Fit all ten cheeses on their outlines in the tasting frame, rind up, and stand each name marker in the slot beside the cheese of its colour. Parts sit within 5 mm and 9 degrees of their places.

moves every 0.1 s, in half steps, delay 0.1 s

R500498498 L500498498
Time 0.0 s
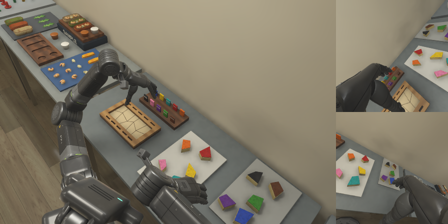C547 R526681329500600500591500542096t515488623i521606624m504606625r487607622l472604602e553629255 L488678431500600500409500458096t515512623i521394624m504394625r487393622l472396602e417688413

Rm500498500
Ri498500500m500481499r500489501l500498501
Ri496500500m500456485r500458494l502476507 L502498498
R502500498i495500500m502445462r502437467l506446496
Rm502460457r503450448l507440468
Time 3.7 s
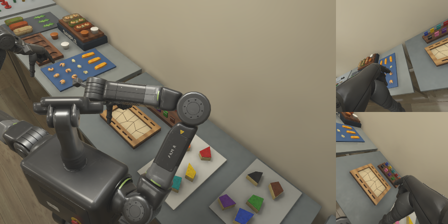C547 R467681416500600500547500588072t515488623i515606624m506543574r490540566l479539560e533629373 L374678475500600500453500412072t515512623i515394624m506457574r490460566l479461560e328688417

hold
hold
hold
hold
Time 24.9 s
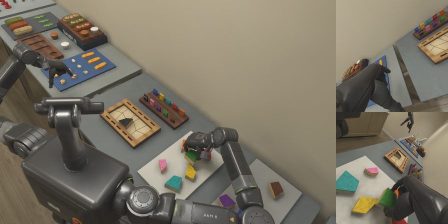C547 R542726402500600499422501563028t515517624i516575626m506545562r489542556l478542551e580686315 L387703485500600500439500421072t515512623i515394624m506457574r490460566l479461560e329696417

R385498585500498500500e494492628
R383498584e483488635
R383498584e473492634 L500498498500502500500
R385500583e461490630
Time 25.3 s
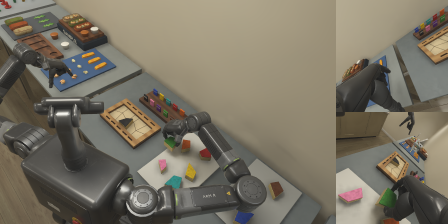C547 R520726418500600499422501562028t515517624i516575626m506545562r489542556l478542551e579685340 L387703485500600500439500421072t515512623i515394624m506457574r490460566l479461560e329696417

R387498583e450488628
R385498583e438490627
R387498583502498500500e429492619 L502498498
R387496583e420492612
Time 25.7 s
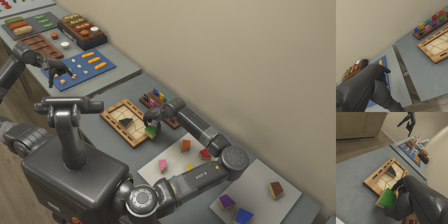C547 R497726435500600499422501562028t515517624i516575626m506545562r489542556l478542551e570683365 L386704485500600500438500421072t515512623i515394624m506457574r490460566l479461560e329696417

R387496583e410492604 Le497494495
R387498583e401494597
R387498583e393492588
R390498581502500500500
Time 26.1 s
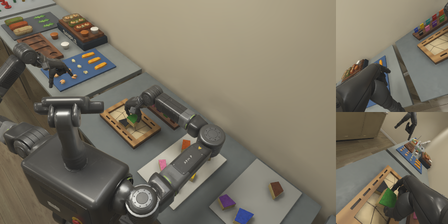C547 R474726451500600499421501561028t515517624i516575626m506545562r489542556l478542551e552682386 L387704485500600500438500421072t515512623i515394624m506457574r490460566l479461560e328695416

R401496573
R417498561
R448502541
R475506523
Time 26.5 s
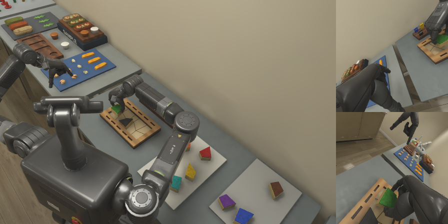C547 R454726466500600499421501561028t515517624i516575626m506545562r489542556l478542551e531682400 L387704485500600500438500421072t515512623i515394624m506457574r490460566l479461560e328694416

R495504509
R502502502
hold
R502500498
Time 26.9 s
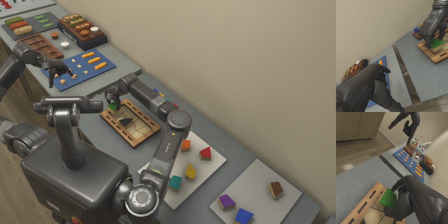C547 R450727469500600499421500561028t515517624i516575626m506545562r489542556l478542551e527683402 L387703485500600500438500421072t515512623i515394624m506457574r490460566l479461560e328694416

R500500498
hold
hold
hold
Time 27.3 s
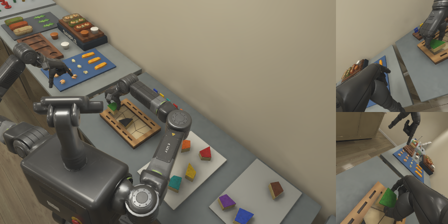C547 R450728469500600500421500561028t515517624i516575626m506545562r489542556l478542551e527683402 L387704485500600500438500421072t515512623i515394624m506457574r490460566l479461560e328694416

hold
R503496496
R503496494 L503496494
R503496492
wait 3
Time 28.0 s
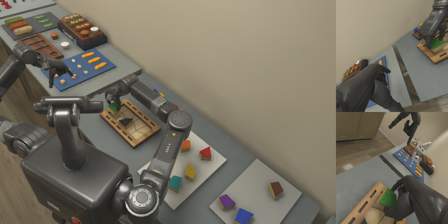C547 R451728469500600500421500561028t515517624i516575626m506545562r489542556l478542551e527683401 L387703485500600500438500421072t515512623i515394624m506457574r490460566l479461560e328694416

hold
hold
L503496496
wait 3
R502498498504500503500
R504500501505500505500
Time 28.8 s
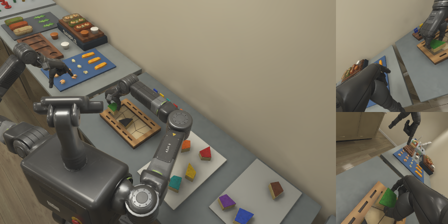C547 R451728469500600500421500561028t515517624i516575626m506545562r489542556l478542551e527683402 L387703485500600500438500421072t515512623i515394624m506457574r490460566l479461560e328694416

R504506499
R504512499
R500516498e496504501
R500518498e496504501
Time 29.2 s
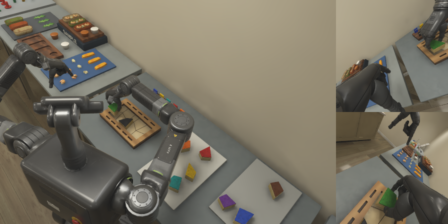C547 R451729469498600502421497561028t515517624i516575626m506545562r489542556l478542551e529685401 L387703485500600500438500421072t515512623i515394624m506457574r490460566l479461560e328694416

R501518496
R501518496
R498516498
R496514497
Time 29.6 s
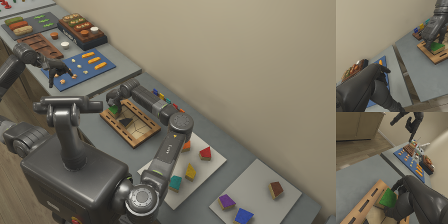C547 R451733469498600502421497561028t515517624i516575626m506545562r489542556l478542551e529686401 L387703485500600500438500421072t515512623i515394624m506457574r490460566l479461560e328694416

R498512498
R500508498
hold
R501500496
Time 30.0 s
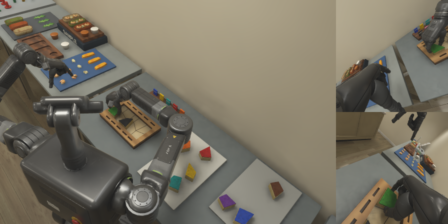C547 R450736469498600502421497561028t515517624i516575626m506545562r489542556l478542551e528688401 L387703485500600500438500421072t515512623i515394624m506457574r490460566l479461560e328694416

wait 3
Rt500505499i500494499
R502496498t501500500i500499500
Rt500499500i500501500
R500494498t500499500i500502500
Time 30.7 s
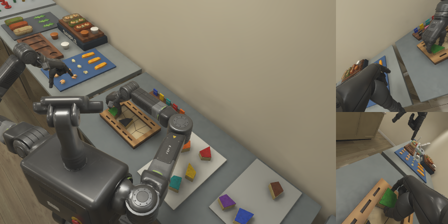C547 R450736469498600502421497561029t515516624i515576626m506545562r489542556l478542551e528688401 L387703485500600500438500421072t515512623i515394624m506457574r490460566l479461560e328694416

R500482498t500498500i501502500
R503466496t500497500i501502500
R516456490500508500500t500492500i500508500m500499504r500500503l500499503
R533456480500518500500t500489500i499511499m500498507r500499504
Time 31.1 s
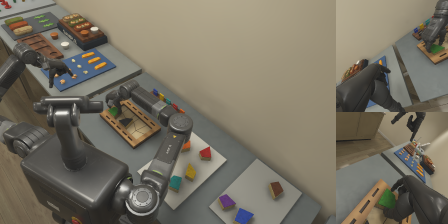C547 R450734469498600502421497561033t515514624i516578626m506545562r489542556l478542551e528687401 L387703485500600500438500421072t515512623i515394624m506457574r490460566l479461560e328694416

R564470465500536500500t500492500m500499509r501497504l501498506e565452467
R594486449500554500500r500499505e586450452
R616496438500566500500i500501500m500501504r500499505l500500503
R625498433498572500500m500501502r500501503l500500502
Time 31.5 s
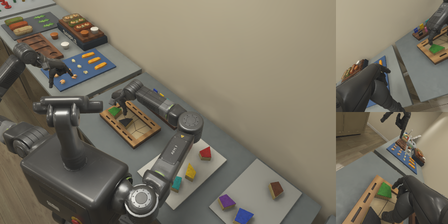C547 R461728463499600502436497577047t515504624i515589625m506543572r490540561l478539557e540679395 L387703485500600500438500421072t515512623i515394624m506457574r490460566l479461560e328694416

R629498431498576500500m500500502r500500502
R629500429498578500500r500500502e571478429
R629498431498578500500l501500501e562482430
R629498431498576500500e556486429
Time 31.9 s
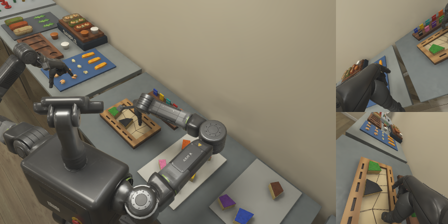C547 R486728450500600503480497598048t515504624i515589625m506543574r490540565l478539559e557674381 L387703485500600500438500421072t515512623i515394624m506457574r490460566l479461560e328694416

R633498432498578500500e550492430 L500498498
R633498430496578499500e544494431
R631500432496576499500e540494431
R631500432496576499500e536498430
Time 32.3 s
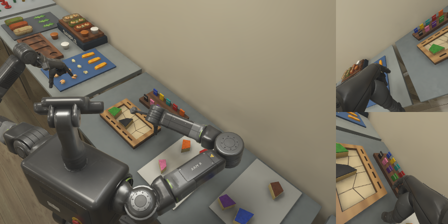C547 R511728437500600502531498595048t515504624i515589625m506543574r490540566l479539559e568672366 L387703485500600500438500421072t515512623i515394624m506457574r490460566l479461560e328695416

R633498432498578500500e532502430
R631500430498578500500e528504431
R633500430496578499500e526506431
R629500433496576499500e521504434
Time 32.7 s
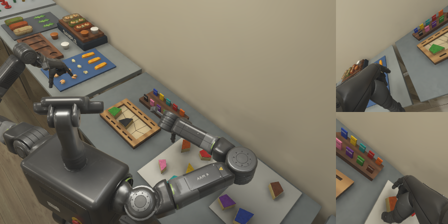C547 R536728424500600502573499568048t515504624i515589625m506543574r490540566l479539559e575672352 L387703484500600500438500421072t515512623i515394624m506457574r490460566l479461560e328695416

R618500440498568500500
R598498449498558500500
R568502463498540500500
R539500479498522500500
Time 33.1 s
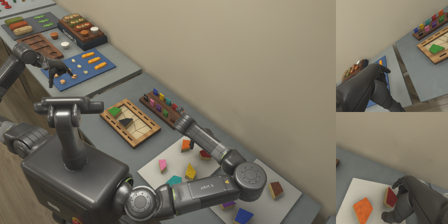C547 R558728412500600501596499529048t515504624i515589625m506543574r490540566l479539559e578674339 L387703484500600500438500421072t515512623i515394624m506457574r490460566l479461560e328695416

R517500492498508500500
hold
hold
R500498498500500500500
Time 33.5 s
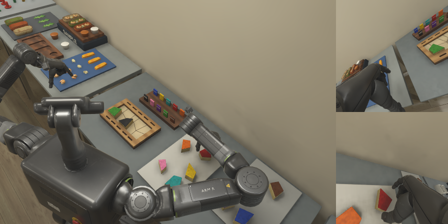C547 R563728410500600500598500519048t515504624i515589625m506543574r490540566l479539559e579674337 L387703484500600500438500421072t515512623i515394624m506457574r490460566l479461560e328695416

hold
R500508498t500505500i500495500
R500524500
R500536500t500505500i500496500
R500536502502500502500t500504500i500496500r500500499
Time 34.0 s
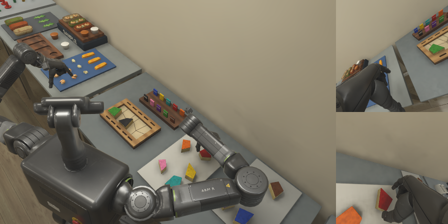C547 R563730410500600500598500519042t515507624i515585625m506543574r490540566l479539559e579675337 L387703484500600500438500421072t515512623i515394624m506457574r490460566l479461560e328695416

R500530500t500501500i500499500r500500499
R502524498r500499500
R502514498r500500501
R500508498
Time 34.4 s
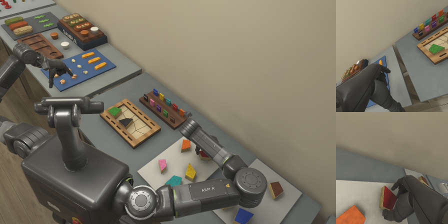C547 R563736410499600500598500519039t515510624i515583625m506543574r490540566l479539559e579678338 L387703484500600500438500421072t515512623i515394624m506457574r490460566l479461560e328695416

hold
hold
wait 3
R502498500
Re497490504
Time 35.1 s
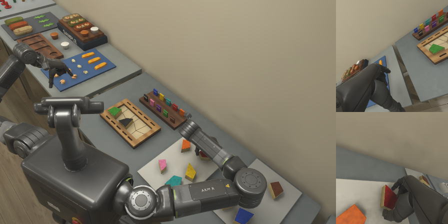C547 R563737410499600500598500519039t515509624i515583625m506543574r490540567l479539559e579679338 L387703484500600500438500421072t515512623i515394624m506457574r490460566l479461560e328695416

hold
hold
R500502498
hold
